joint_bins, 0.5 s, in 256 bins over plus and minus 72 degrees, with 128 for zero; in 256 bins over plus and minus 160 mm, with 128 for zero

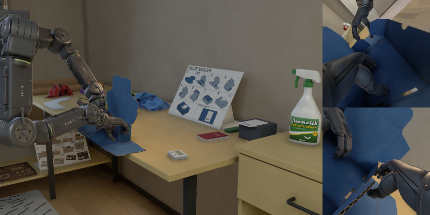R joints -15 13 -16 115 -2 -37 17, 444 -125 43, 37 15 -92, 91 13 38, 40, tips 12 13 105, 18 66 105, 3 66 105, -10 66 102, -23 68 92. L joints 86 21 -140 84 -13 13 88, 460 49 14, 1 -1 -100, -8 100 -1, 60, tips 12 -2 104, 17 -74 105, 3 -75 105, -10 -76 102, -23 -76 91. Torso joints 796. Base. Camera -226 -1433 478, 55 81 -21, 83 -56 0

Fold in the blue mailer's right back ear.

150 126 108 116 106 112 150 126 128 128 128 128 127 128 128 128 128 128 128 128 128 128 128 128 128 128 128 128 128 128 183 128 128 128 128 127 128 128 128 128 128 128 128 128 128 128 128 128 128 128
